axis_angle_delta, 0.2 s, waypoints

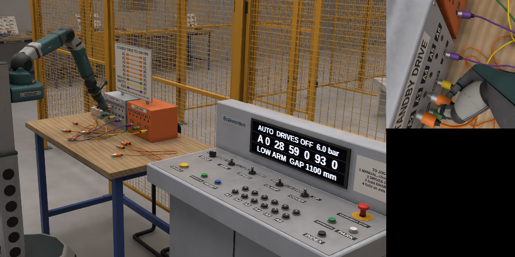R 661 214 979, 57 65 -50, 1 -61 -79, 7, tips 18 31 124, 15 61 125, 7 45 63. Base. Camera -905 -2778 1824, 58 76 -28, 80 -60 2

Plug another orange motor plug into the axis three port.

position: 0.0 0.0 0.0; rotation: 0.05 -0.96 0.29 3.3; gripper: 0.0; thumb: 0.0 1.1 -0.4; index: 0.2 -1.2 -0.4; middle: 0.0 0.0 0.0
